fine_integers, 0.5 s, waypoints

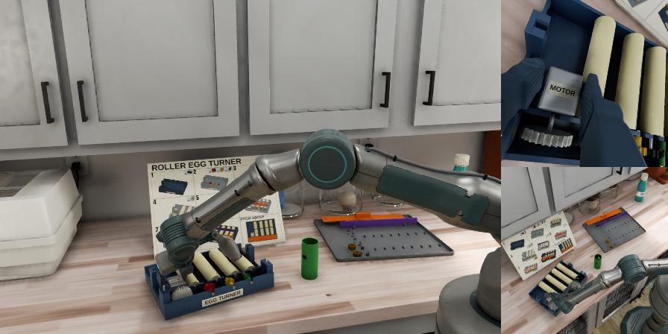R 668 476 78, 63 -22 -75, -8 -97 21, 46. Base. Camera -284 816 648, 83 -50 -26, -52 -85 -2
66785,47632,7849,27374,-35,9894,4575,0,0,0

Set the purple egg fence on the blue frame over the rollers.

65995,39633,10347,27458,-2283,7762,4575,12,-11,0
